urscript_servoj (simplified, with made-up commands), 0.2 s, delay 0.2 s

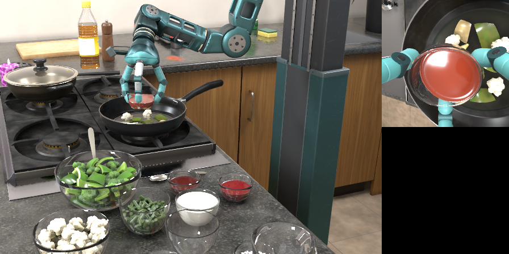R joints 19 10 103 58 -90 117, 489 9 124, 19 30 -94, -51 -78 -35, 65, tips 0 -41 152, 35 20 152, -36 21 152. Torso joints 845. Base. Camera 1029 1269 582, -45 -81 -37, -88 48 1
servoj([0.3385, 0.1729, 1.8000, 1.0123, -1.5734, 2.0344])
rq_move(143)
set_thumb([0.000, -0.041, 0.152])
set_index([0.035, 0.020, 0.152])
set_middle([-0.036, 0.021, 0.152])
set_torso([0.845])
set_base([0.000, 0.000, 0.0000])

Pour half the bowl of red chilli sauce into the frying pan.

servoj([0.4706, 0.1297, 1.7038, 1.2968, -1.5384, 1.8537])
rq_move(168)
set_thumb([0.000, -0.027, 0.149])
set_index([0.018, 0.010, 0.147])
set_middle([-0.019, 0.011, 0.147])
set_base([0.000, 0.000, -0.0002])
